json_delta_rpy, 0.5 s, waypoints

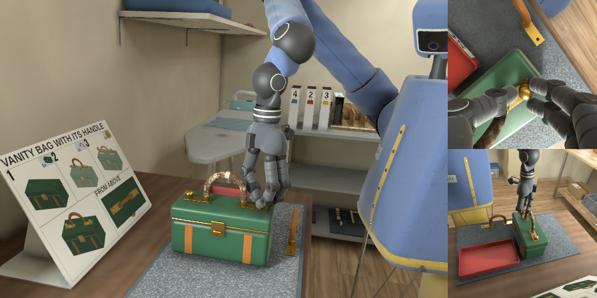R 492 257 165, 0 1 -100, -65 76 1, 13, tips 0 -17 176, 15 18 178, -15 17 177. Camera 497 1051 496, 10 -96 -27, -99 -12 5

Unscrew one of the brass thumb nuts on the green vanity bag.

{"arm": {"position": {"x": -2.8, "y": -0.6, "z": -0.2}, "rotation": {"roll": -0.5, "pitch": 0.2, "yaw": -50.3}, "grip": 0.12, "thumb": {"thumb_x": 0.0, "thumb_y": -2.8, "thumb_z": 0.5}, "index": {"index_x": 0.0, "index_y": 1.4, "index_z": 0.0}, "middle": {"middle_x": 0.0, "middle_y": 2.4, "middle_z": 1.1}}}
